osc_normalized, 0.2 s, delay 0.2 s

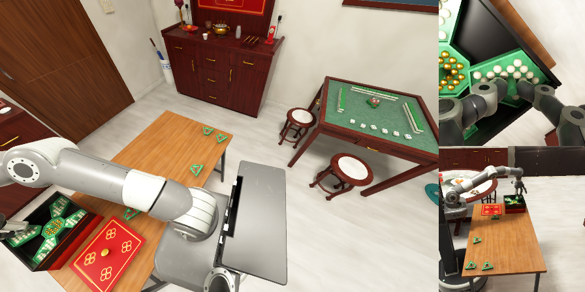R 768 219 134, 9 5 -99, 83 55 10, 7, tips 0 -16 176, 30 95 176, 0 14 178, -30 96 176. Base. Head -76 53. Camera -41 85 812, 15 -58 -80, -97 -25 0

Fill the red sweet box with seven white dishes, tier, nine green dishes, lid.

[0.001, 0.001, -0.044, 0.000, 0.000, 0.000, 1.00, 0.000, 0.000, 0.000, 0.000, 0.000, 0.000, 0.000, 0.000, 0.000, 0.000, 0.000, 0.000, 0.000, 0.000, 0.000, 0.000, 0.000]
